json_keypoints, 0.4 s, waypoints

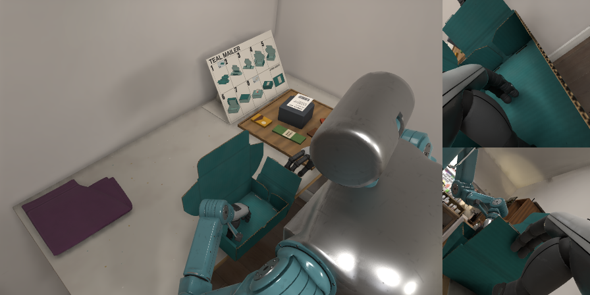R 341 -283 917, 20 73 -65, 17 63 76, 52, tips 15 13 125, 21 80 125, 4 80 125. L 370 -25 836, 1 -1 -100, -13 99 -2, 85, tips 15 5 124, 21 -96 126, 4 -95 125. Base. Camera -54 513 1818, 50 -54 -67, -73 -68 0
{"right": {"points": [317.5, -370.8, 995.0, 335.0, -305.1, 889.8, 347.1, -260.1, 944.3], "thumb": [15.2, 13.3, 124.6], "index": [20.7, 80.2, 125.3], "middle": [4.2, 79.8, 125.5]}, "left": {"points": [369.1, -23.3, 956.0, 363.4, 27.3, 835.2, 376.7, -77.3, 836.8], "thumb": [15.4, 5.0, 124.1], "index": [21.1, -95.6, 125.6], "middle": [4.5, -95.3, 124.6]}, "base": [0.0, 0.0, 0.000]}

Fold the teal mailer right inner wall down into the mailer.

{"right": {"points": [335.4, -307.8, 988.9, 351.4, -244.6, 881.8, 363.0, -197.6, 935.9], "thumb": [15.4, 13.0, 124.6], "index": [20.6, 80.4, 125.3], "middle": [4.2, 80.0, 125.6]}, "left": {"points": [368.5, -20.0, 942.1, 361.9, 29.4, 821.5, 374.6, -71.9, 822.6], "thumb": [15.4, 1.8, 124.3], "index": [21.0, -94.8, 125.6], "middle": [4.5, -95.6, 125.6]}, "base": [0.0, -0.1, 0.000]}
